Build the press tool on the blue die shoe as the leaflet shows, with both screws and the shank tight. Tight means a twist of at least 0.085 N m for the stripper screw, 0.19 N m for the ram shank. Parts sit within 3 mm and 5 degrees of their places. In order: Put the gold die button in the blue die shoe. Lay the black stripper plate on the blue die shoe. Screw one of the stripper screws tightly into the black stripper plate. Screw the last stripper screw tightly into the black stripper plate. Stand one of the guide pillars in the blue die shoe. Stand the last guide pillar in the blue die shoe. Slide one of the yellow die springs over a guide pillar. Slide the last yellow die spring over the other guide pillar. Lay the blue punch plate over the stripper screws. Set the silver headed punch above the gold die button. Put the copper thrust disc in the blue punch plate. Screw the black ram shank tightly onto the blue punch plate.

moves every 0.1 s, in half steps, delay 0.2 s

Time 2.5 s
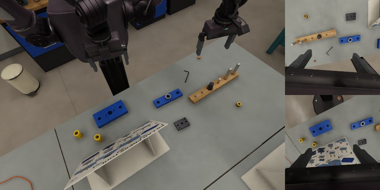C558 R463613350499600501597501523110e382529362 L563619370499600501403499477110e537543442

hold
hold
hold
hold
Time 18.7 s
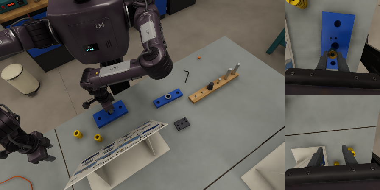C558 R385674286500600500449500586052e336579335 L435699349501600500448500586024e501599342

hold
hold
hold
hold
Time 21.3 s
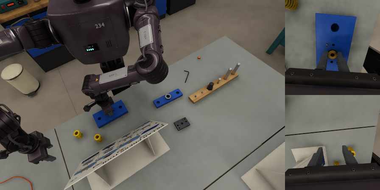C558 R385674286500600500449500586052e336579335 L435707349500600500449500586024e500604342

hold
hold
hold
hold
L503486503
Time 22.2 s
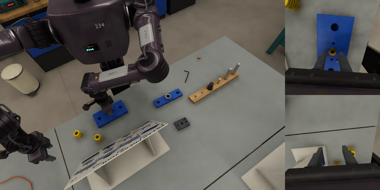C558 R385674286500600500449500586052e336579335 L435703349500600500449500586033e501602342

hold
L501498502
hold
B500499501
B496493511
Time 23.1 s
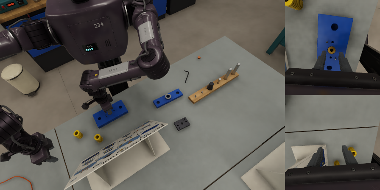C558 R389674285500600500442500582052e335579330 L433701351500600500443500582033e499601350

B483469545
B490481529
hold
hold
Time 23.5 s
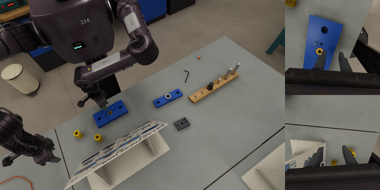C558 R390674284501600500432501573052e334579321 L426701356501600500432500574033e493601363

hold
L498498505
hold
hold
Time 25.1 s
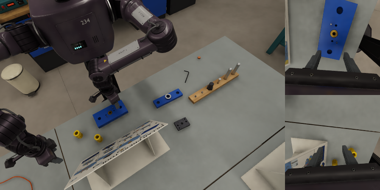C558 R393674283500600500432500573052e334579321 L450693357500600500438500578070e514593373

L600496494500508500500
L602498489500508500500
L603500484499506498500e544486558
L600504481499506498500e533486550
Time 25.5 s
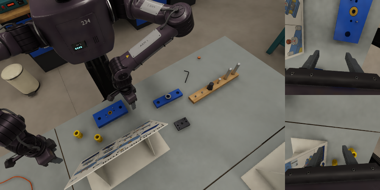C558 R392674283500600500432500573052e333580321 L472692355499600500443500582070e529589388

L598506477500506500500
L597506476500506500500
L596506472499506498500
L595508470499506498500
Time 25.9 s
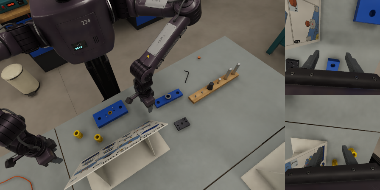C558 R393674283500600500432500573052e334579321 L494693349499600500447500585070e536588399

L594512466500506500500e501498502
L593514464500506500500e498500494
L590516461499508498500e495512485
L586522463499508498500e496532484
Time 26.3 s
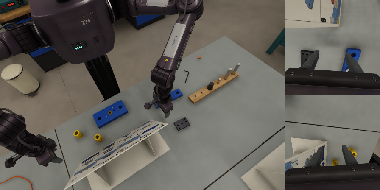C558 R393674283500600500432500573052e334579321 L515696341499600500451500587070e537588401

L580526463499506498500
L569530469500506500500
L547530477498506501500
L525526487497504499500
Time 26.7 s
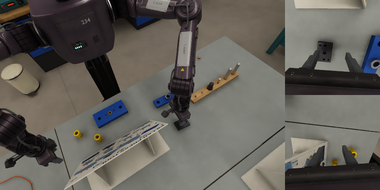C558 R393674283500600500432500573052e334579321 L533702333500600501456499590070e535594397

L509514497
hold
hold
hold
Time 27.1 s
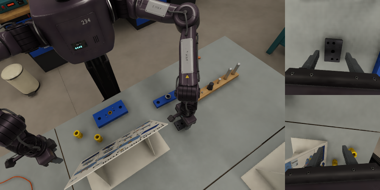C558 R393674283500600500432500573052e333579321 L536706331500600500458500591070e534596395

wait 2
L499500503
L496500501
hold
L499498503
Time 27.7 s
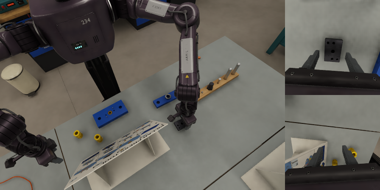C558 R393674283500600500432500573052e334579321 L536706331500600500458500591070e534596395

hold
hold
L499510504
L499524504
L501528504
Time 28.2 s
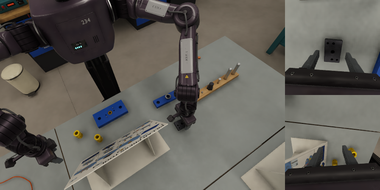C558 R393674283500600500432500573052e334579321 L536707331500600500458500591070e534597395

L501524502500500500460
L499514503500500500460
L499504503500500500460
hold
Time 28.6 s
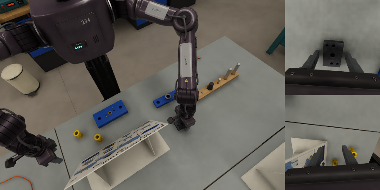C558 R393674283500600500432500573052e334579321 L536712331500600500458500591070e533600393

hold
L499498503500500500460
L499498503500500500460
L499498503500500500490
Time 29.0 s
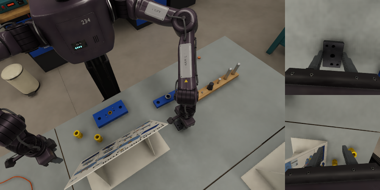C558 R393674283500600500432500573052e333579321 L536712331500600500458500591050e533600393

L499498503500500500490
L499498503500500500490
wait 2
L487482511
L472466523
L452458537500498500500
L431458550
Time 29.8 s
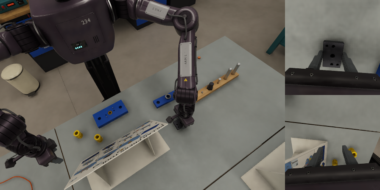C558 R393674283500600500432500573052e333579321 L533709333500600500458500591050e535598396

L418462557500498500500
L411468555
L408474552501498502500
L405478549501496502500
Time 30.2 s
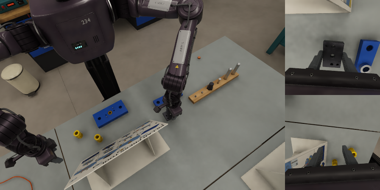C558 R393674283500600500432500573052e333579321 L516702344500600500456500590050e539594405

L402482546e493498486
L400482542e485496469
L398482535500498500500e481502460
L395484527e471502444
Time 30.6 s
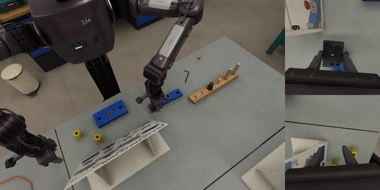C558 R393674283500600500432500573052e334579321 L495698354500600500455500589050e538593403

L393488522501498502500
L392490513501498502500
L393494504500498500500
L392496496500498500500
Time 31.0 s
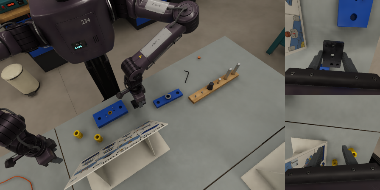C558 R393674283500600500432500573052e334579321 L472695359500600500453500588050e530595390

L393498485500496500500e420514420
L394504478e415516429
L405512473499498503500e416522443
L419518470499498503500e425524457
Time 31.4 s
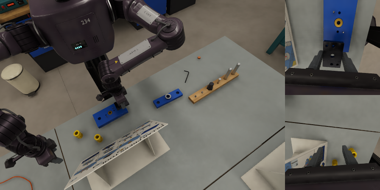C558 R392674283500600500432500573052e334579321 L448696355500600500451500587050e513599372

L447526477498498501500e443522472
L473528489498498501500e465520485
L490514497
L498502501
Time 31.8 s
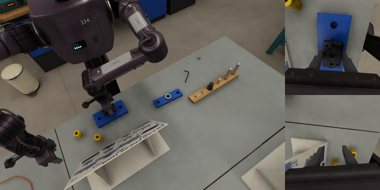C558 R392674283500600500432500573052e334579321 L435702350500600500450500586050e500604365

L501496502
hold
hold
hold
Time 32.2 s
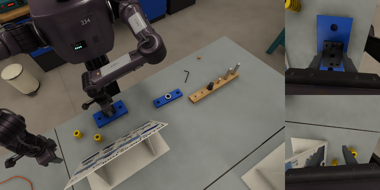C558 R393674283500600500432500573052e334579321 L434702350500600500450500586050e500604365

hold
L503500501
L503502501500498500500
L501504504
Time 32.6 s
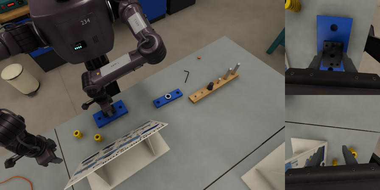C558 R392674283500600500432500573052e334579321 L434703349500600500450500586050e500604365

L501506504500500500500
L501508502
L501508502
L499508503
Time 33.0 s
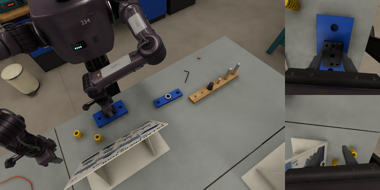C558 R392674283500600500432500573052e334579321 L435705349500600500449500586050e500605365

L499506503500500500510
hold
hold
hold
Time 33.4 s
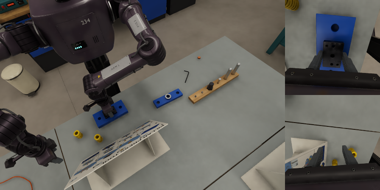C558 R393674283500600500432500573052e334579321 L435706349500600500449500586050e499606365

hold
hold
hold
hold
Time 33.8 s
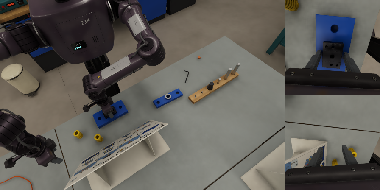C558 R392674283500600500432500573052e334579321 L434706349500600500449500586060e499606365

hold
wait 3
L503498503
hold
L501500504
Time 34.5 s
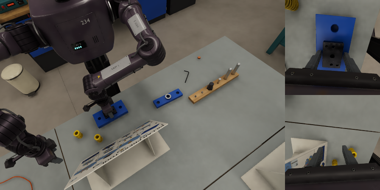C558 R392674283500600500432500573052e334579321 L434706349500600500449500586060e499606365

hold
hold
L501476504500500500492
L506454504500500500466
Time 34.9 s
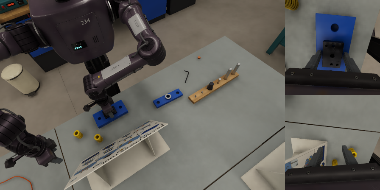C558 R392674283500600500432500573052e334579321 L435706349500600500449500586060e499606365

L526448508
L551452511e545448518
L579462514e556436533
L599472520e576450551
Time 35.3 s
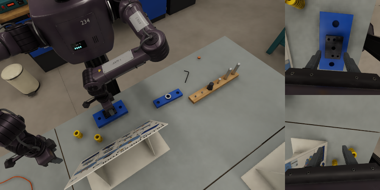C558 R392674283500600500432500573052e334579321 L440696351500600500449500586046e506599368

L606478522e583472566
L607484521e580478573
L607488521e570482577
L606490522e563490581
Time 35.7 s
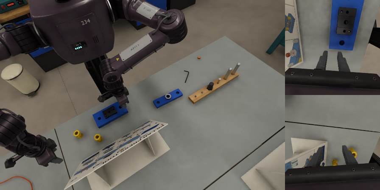C558 R393674283500600500432500573052e334579321 L463691354500600500449500586026e523590382

L606494522e559502587
L607496521
L609496520
L609498520
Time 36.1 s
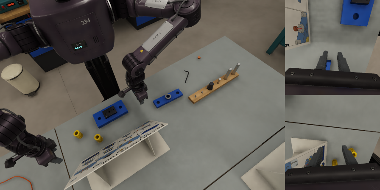C558 R392674283500600500432500573052e334579321 L486690358500600500449500586026e537589402

L607500521
L606502522e518498572
L606504522
L607504519
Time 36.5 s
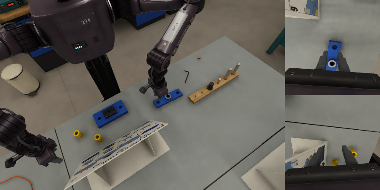C558 R393674283500600500432500573052e334579321 L510690363499600500449500586026e543589421

L607508519
L605510520
L605512520
L603516520
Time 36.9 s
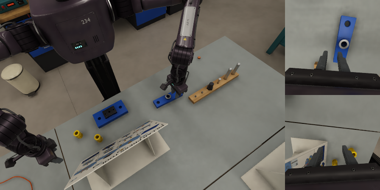C558 R393674283500600500432500573052e334579321 L534692366499600500449500586026e545591433

L596522519
L585526516e501518497
L559530511
L532528507
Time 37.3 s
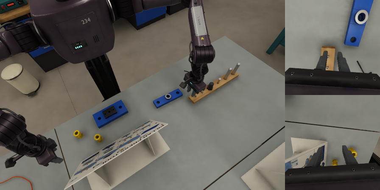C558 R393674283500600500432500573052e334579321 L556697370499600500449500586026e545594436

L512516504
hold
hold
hold
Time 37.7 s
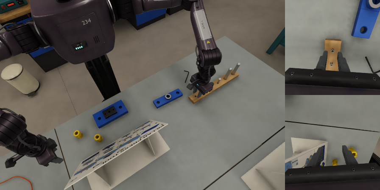C558 R393674283500600500432500573052e334579321 L560701371499600500449500586026e545596435

hold
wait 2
L496498499
hold
hold
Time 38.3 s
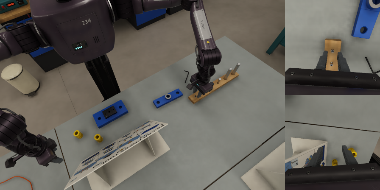C558 R393674283500600500432500573052e334579321 L560701371500600500449500586026e545596435

hold
L496508501
L496518501
L498522501
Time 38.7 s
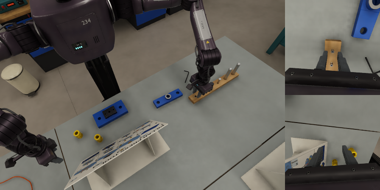C558 R393674283500600500432500573052e334579321 L560702371500600500449500586026e545596434

L500518500499502498474
L499510503
L496502501500500500500
L496500501
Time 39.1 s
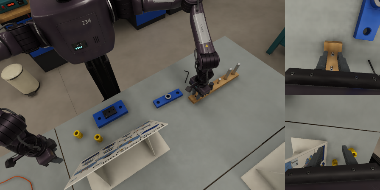C558 R393674283500600500432500573052e334579321 L560706371500600500450500586026e545597433

hold
hold
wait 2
L499480503
L496460501
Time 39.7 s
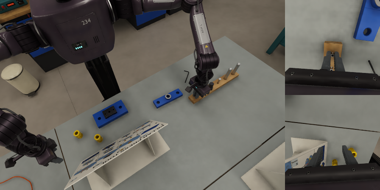C558 R393674283500600500432500573052e334579321 L560706371500600500449500586009e545598432

L487450500
L471452498500498500500
L443456491500496500500
L416462486500494500500
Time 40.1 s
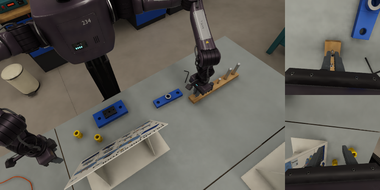C558 R393674283500600500432500573052e334579321 L558698370500600500449500586009e545595436

L400470483e500486481
L396478482500496500500
L393482481
L393486481501496502500
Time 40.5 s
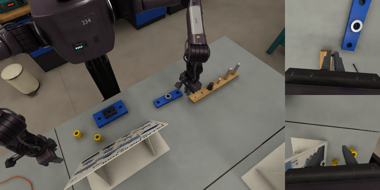C558 R393674283500600500432500573052e334579321 L540691367501600500447501584009e545593434

L393488481501496502500
L394490483e490490431
L394492483500496500500
L393492481
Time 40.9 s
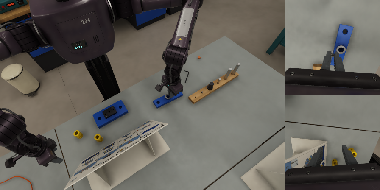C558 R393674283500600500432500573052e334579321 L516688362500600500444500583009e544592423

L391494482501496502500
L394496483501496502500
L394498483e460496408
L391500482498496501500e448480404
